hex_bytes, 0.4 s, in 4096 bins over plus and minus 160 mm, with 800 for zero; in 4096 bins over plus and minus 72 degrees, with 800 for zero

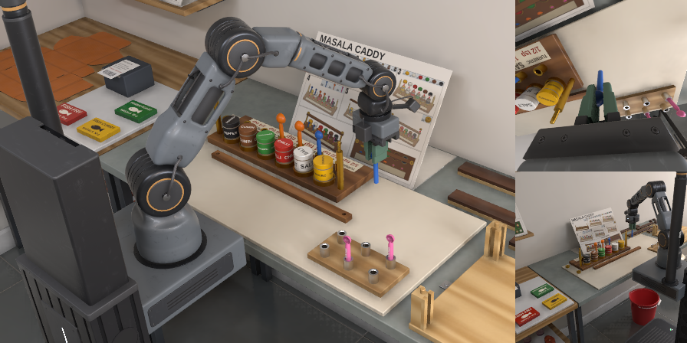R 184 942 1469, 1 100 0, 61 -1 -80, 11. Base. Camera 1096, -5 55 83, 100 9 0

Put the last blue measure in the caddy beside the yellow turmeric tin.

9485E97E980B7FBB3DFEF800800800
